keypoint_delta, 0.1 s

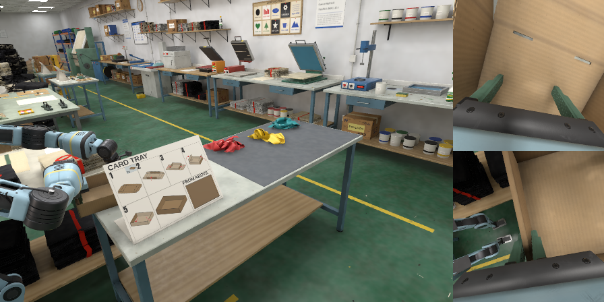R -673 641 996, -17 94 30, 85 -1 53, 14. L -532 658 1166, 14 98 12, 64 0 -77, 100. Base. Camera 1474, -2 40 92, 100 5 0

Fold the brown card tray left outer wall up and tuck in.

R502497501507500505487500492 L498513498501499498499501497 B500500500
